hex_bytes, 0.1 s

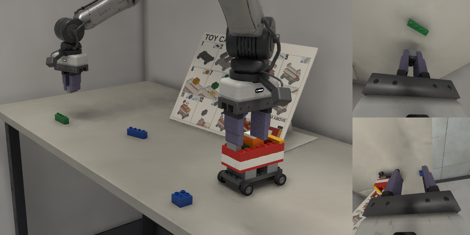R 128 299 877, 0 100 0, -83 0 -55, 48. L -323 379 1568, -1 100 0, -84 -1 54, 15. Base. Camera 488, 0 29 96, 100 0 0

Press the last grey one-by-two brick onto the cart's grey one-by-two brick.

8008008008008008007E88856B47A48067E573AFFF800800800
